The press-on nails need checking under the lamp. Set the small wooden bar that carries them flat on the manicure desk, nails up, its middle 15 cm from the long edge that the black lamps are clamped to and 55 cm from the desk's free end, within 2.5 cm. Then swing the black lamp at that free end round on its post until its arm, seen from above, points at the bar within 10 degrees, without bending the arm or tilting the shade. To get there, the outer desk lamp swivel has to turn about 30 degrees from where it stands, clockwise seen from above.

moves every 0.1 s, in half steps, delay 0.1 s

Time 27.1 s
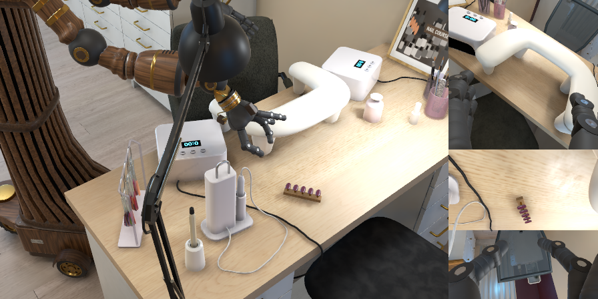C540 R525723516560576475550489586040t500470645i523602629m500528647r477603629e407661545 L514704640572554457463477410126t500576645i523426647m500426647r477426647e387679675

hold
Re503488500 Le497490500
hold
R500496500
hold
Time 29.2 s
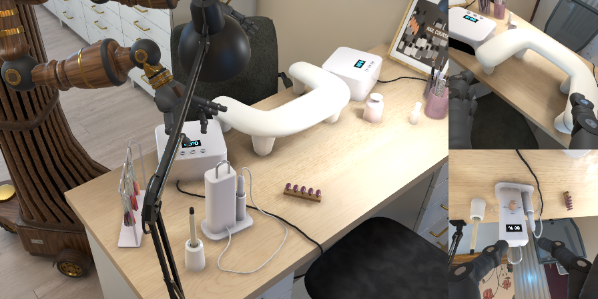C540 R472696497546578457572495569040t500470645i523602629m500528647r477603629e362672527 L514704640572554457463477410126t500576645i523426647m500426647r477426647e387677675

R435432461493518510500
R437428460494518508500
R443426459494518508500
R450420457496520505500
R458414456497522500500
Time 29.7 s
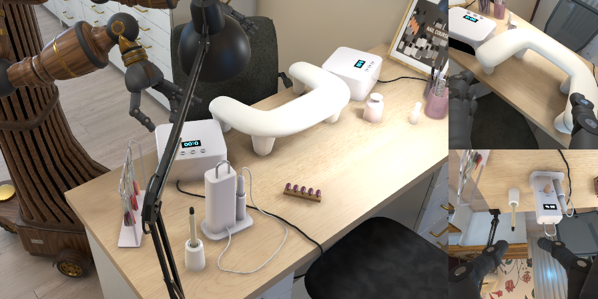C540 R456678488534578447582503558040t500470645i523602629m500528647r477603629e356662507 L514704640572554457463477410126t500576645i523426647m500426647r477426647e387677675

R465412456497522498500
R477408458500520493500
R486404459501520488500
R496404462504520485500
R507404465506520482500
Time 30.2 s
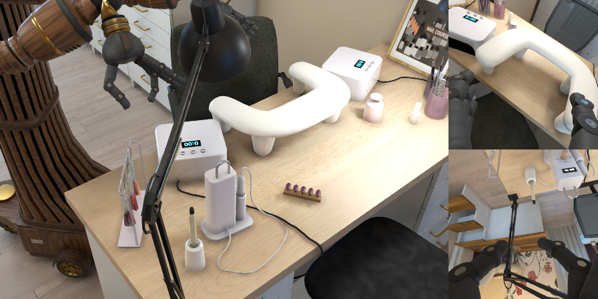C540 R449650475529575441592495539040t500470645i523602629m500528647r477603629e357638484 L514704640572554457463477410126t500576645i523426647m500426647r477426647e387677675

R518404463508520479500
R525408464511520478500
R529414462517518478500
R532424461520518477500
R533440462523518480500
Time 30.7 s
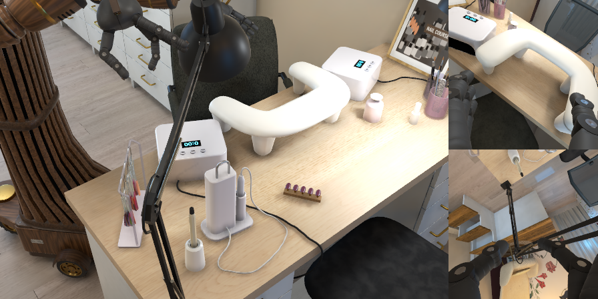C540 R455628466533576444594475521040t500470645i523602629m500528647r477603629e364623476 L514704640572554457463477410126t500576645i523426647m500426647r477426647e387677675

R536454462526516485500
R538470463528514486500
R538484466528512489500
R537494468532510491500
R537502468532510494500
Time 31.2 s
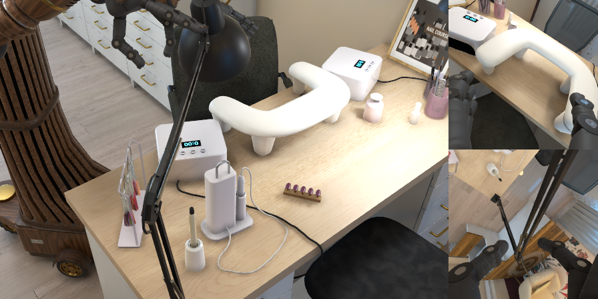C540 R465619456536585462592460498040t500470645i523602629m500528647r477603629e378622479 L514704640572554457463477410126t500576645i523426647m500426647r477426647e387677675

R536508469529510494500
R535514474528508493500
R531518476525508496500
R527522478524508498500
R523532482518506499500
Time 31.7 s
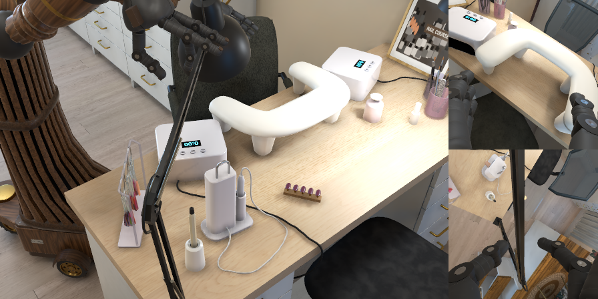C540 R475623449537591484589460479040t500470645i523602629m500528647r477603629e390621483 L514704640572554457463477410126t500576645i523426647m500426647r477426647e387677675

R520542487511504498500
R513542492507502498500
R507538498
R501534498
R501526498
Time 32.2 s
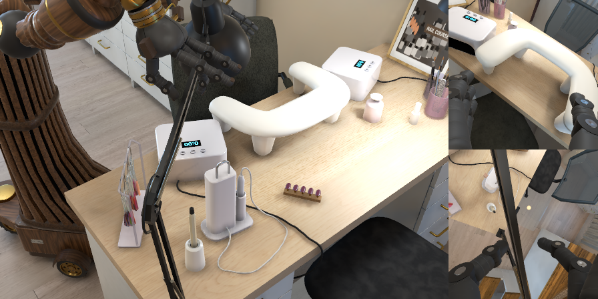C540 R479634447538592491588461473040t500470645i523602629m500528647r477603629e390623484 L514704640572554457463477410126t500576645i523426647m500426647r477426647e387677675

R500512500
hold
hold
hold
R500500500
R503500500t500508500m500491500
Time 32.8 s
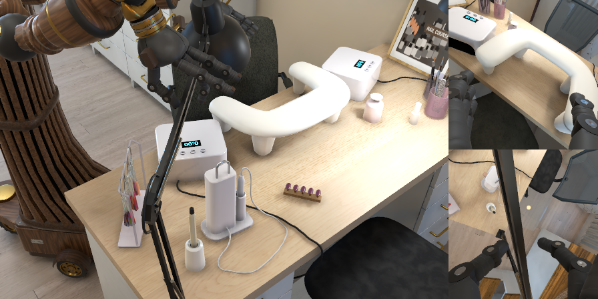C540 R480637446538592491588461473040t500470645i523602629m500528647r477603629e390624484 L514704640572554457463477410126t500576645i523426647m500426647r477426647e387677675

R508498499500502500500t500511500m500488500
R514498498500506500500t500506500m500496499
R520500497500508500500t500505499i500499501m500493498r500499501
R526500495497510500500i500496503m500495497r500497502
R532500494497512500500t500506498i500495504m500493498r500496503
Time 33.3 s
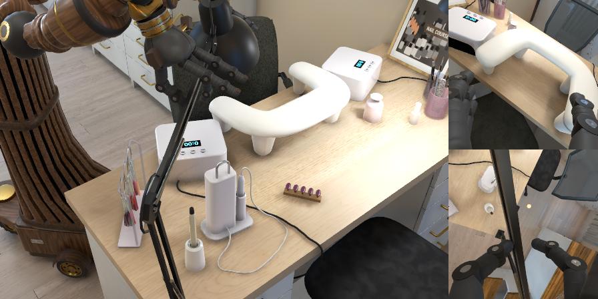C540 R485636445537592488586461467020t500478644i523600632m500516645r477600631e396624487 L514703640572554457463477410126t500576645i523426647m500426647r477426647e387677675

R536500492500512500500i500495504m500495499r500497503
R537500488500514500500i500496503r500495504
R535500487498514499500t500504500m500497500
R534500488498512499500t500505499i500497502m500496499
R531500486500512500500t500505499i500497502m500495499r500496502
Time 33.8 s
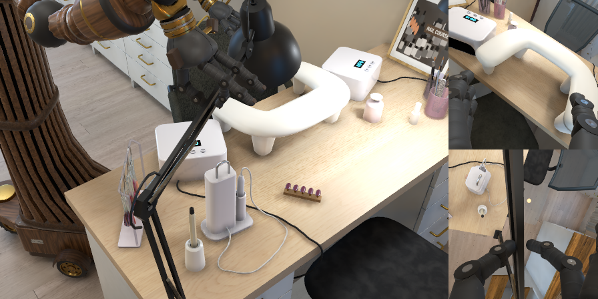C540 R493637443535592484582461458011t500482644i523595635m500511644r477595635e407619493 L514704640572554457463477410126t500576645i523426647m500426647r477426647e387677675

R526500485500512500500t500506498i500497503m500494498r500496503
R524500488498510499500t500506499i500496503m500494498r500496503
R521498488498508499500t500498502i500509493m500509503r500510492
R518498489500508500500t500497503i500509493m500511504
R514500491500506500500t500496503i500509492m500511504
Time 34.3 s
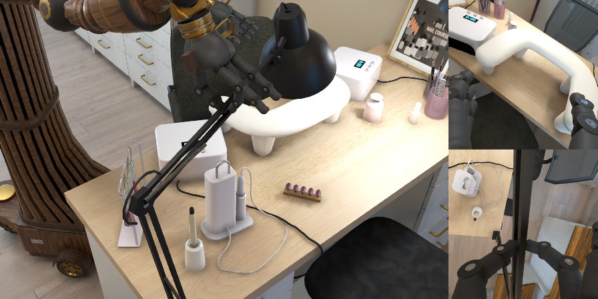C540 R500636439533592481577462450014t500483645i523600631m500515646r477600631e415612497 L514704640572554457463477410126t500576645i523426647m500426647r477426647e387677675

R509502494498504499500t500497502m500504502r500504497
R505502496i500502498
Rt500498501m500499500
Rm500499499
hold
Rt500492500m500505500
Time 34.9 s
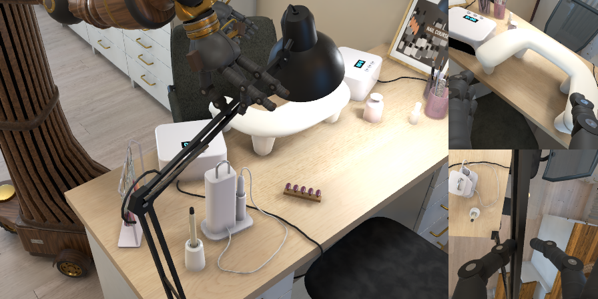C540 R501636438534592480577461449017t500482646i523603629m500516646r477603629e416610498 L514704640572554457463477410126t500576645i523426647m500426647r477426647e387677675

Rt500491500m500506500
Rt500491499
Rt500494499
Rt500500499
Rt500503500
R496492502t500494500m500510500
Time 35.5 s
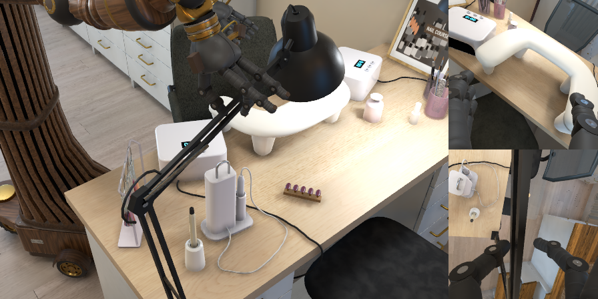C540 R501637438534592480577461449031t500474645i523603629m500522647r477603629e416610498 L514704640572554457463477410126t500576645i523426647m500426647r477426647e387677675

R496480502t500485500m500517500
R493466502
R491452506t500490500
R490444507
R488440506
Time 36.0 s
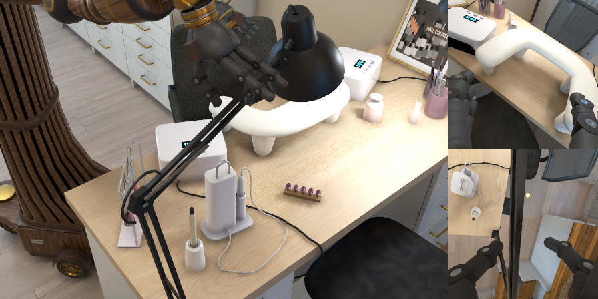C540 R500628439534592480577461449060t500461645i523603629m500538647r477603629e416607497 L514704640572554457463477410126t500576645i523426647m500426647r477426647e387677675

R488442506
R488446506
R491454506
R494462505
R495474504
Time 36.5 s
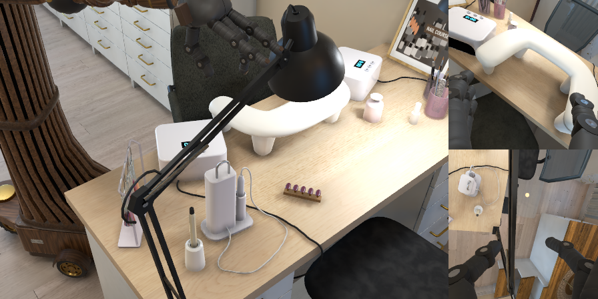C540 R497614440534592480577461449062t500460645i523603629m500539647r477603629e417602497 L514704640572554457463477410126t500576645i523426647m500426647r477426647e387677675

hold
hold
R500500500
hold
hold
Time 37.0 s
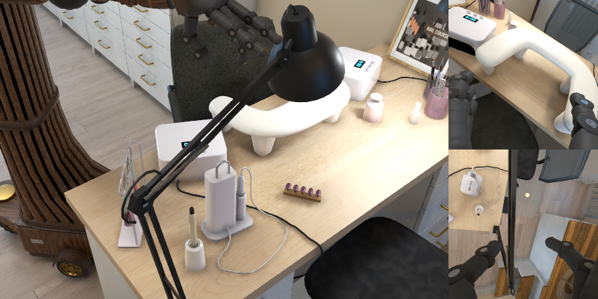C540 R497611441534592480577461449062t500460645i523603629m500539647r477603629e418601497 L514704640572554457463477410126t500576645i523426647m500426647r477426647e387677675

hold
hold
hold
hold
hold
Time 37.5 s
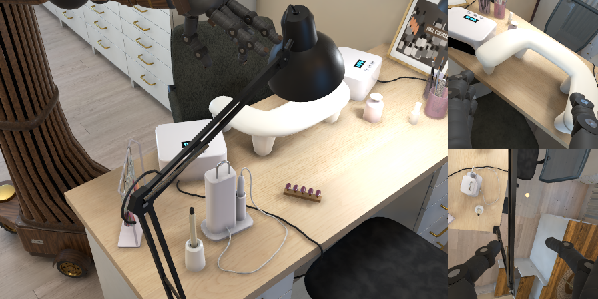C540 R497611441534592480577461449062t500460645i523603629m500539647r477603629e418601497 L514704640572554457463477410126t500576645i523426647m500426647r477426647e387677675

done
